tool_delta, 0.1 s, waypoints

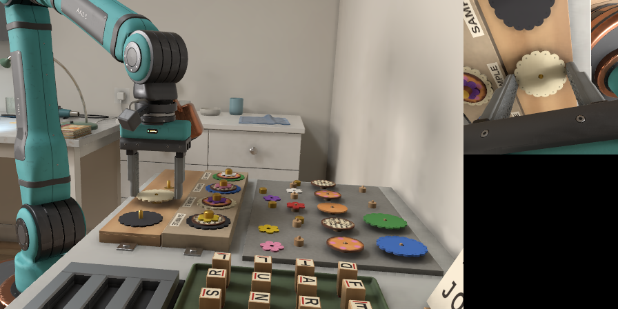R -122 224 748, 0 100 0, -100 0 10, 66. Camera 264, 1 21 98, 100 -3 0

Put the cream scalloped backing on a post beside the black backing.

R499500510500500501497
